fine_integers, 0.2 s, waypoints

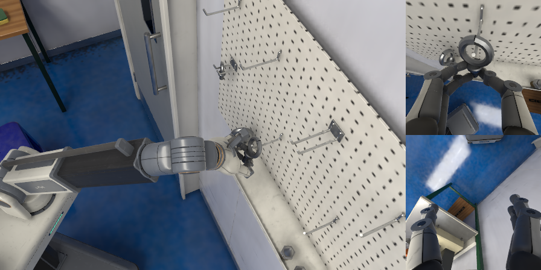R 684 -170 1219, 0 0 -100, 0 100 0, 126, tips 0 -75 146, 12 74 147, -12 74 147. L 683 351 1426, 35 57 -75, 78 -62 -10, 11, tips 0 16 145, 12 -18 147, -12 -8 144. Camera 751 -116 2254, -19 50 -85, 93 36 0
68365,-16979,121892,-2,-31395,3,12610,0,-7488,14559,1152,7362,14675,-1151,7361,14675,68263,35062,142562,-23772,-10974,-8288,1120,0,1566,14472,1152,-1758,14658,-1151,-772,14370

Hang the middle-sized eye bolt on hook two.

68351,-17003,121897,-7,-31406,6,12610,0,-7487,14560,1152,7361,14675,-1151,7361,14675,68955,35749,142089,-23478,-10873,-8781,0,0,225,13938,1151,-73,13987,-1152,-286,14176
